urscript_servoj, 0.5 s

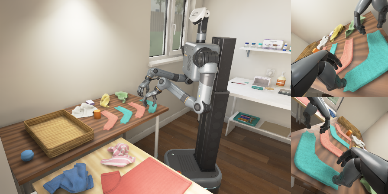R joints -18 21 -1 127 41 -75 -30, 420 -258 807, 0 1 -100, 77 64 1, 39, tips 17 20 124, 26 74 125, 6 75 124, -15 76 121. L joints -1 12 -61 114 -23 -78 50, 386 -49 800, 1 0 -100, -98 21 -1, 39, tips 17 -20 123, 26 -74 124, 6 -76 125, -15 -76 121. Torso joints 665. Base. Camera 510 1284 1378, -6 -93 -36, -100 6 2
servoj([-0.3121, 0.3692, -0.0192, 2.2230, 0.7071, -1.3094, -0.5231]) # right
rq_move(153) # right
set_thumb([0.017, 0.020, 0.124]) # right
set_index([0.026, 0.074, 0.125]) # right
set_middle([0.006, 0.075, 0.124]) # right
set_ring([-0.015, 0.076, 0.121]) # right
servoj([-0.0110, 0.2086, -1.0590, 1.9811, -0.4009, -1.3640, 0.8692]) # left
rq_move(152) # left
set_thumb([0.017, -0.020, 0.123]) # left
set_index([0.026, -0.074, 0.124]) # left
set_middle([0.006, -0.076, 0.125]) # left
set_ring([-0.015, -0.076, 0.121]) # left
set_torso([0.665])
set_base([0.000, 0.000, 0.0000])

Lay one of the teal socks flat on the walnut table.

servoj([-0.3557, 0.3703, -0.0259, 2.1674, 0.7402, -1.2425, -0.6231]) # right
rq_move(149) # right
set_thumb([0.017, 0.019, 0.124]) # right
set_index([0.026, 0.075, 0.125]) # right
servoj([0.0245, 0.2219, -1.1657, 1.9102, -0.4325, -1.3483, 1.0046]) # left
rq_move(149) # left
set_thumb([0.017, -0.019, 0.124]) # left
set_middle([0.006, -0.075, 0.124]) # left
set_base([0.000, 0.000, -0.0005])
